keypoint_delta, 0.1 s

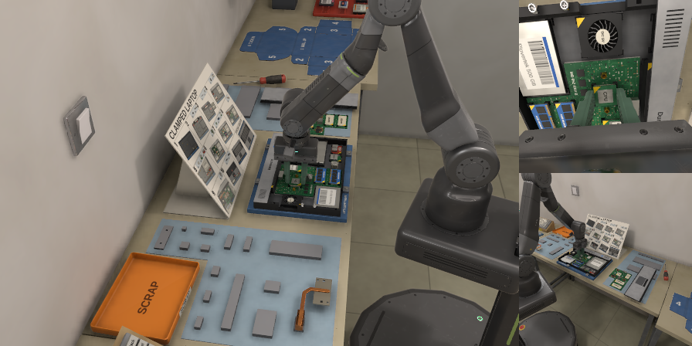R 77 905 1166, 0 100 0, -99 0 17, 32. Base. Camera 1744, -1 60 80, 100 2 0

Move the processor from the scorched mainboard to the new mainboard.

R500502499470500505531500495 B500500500
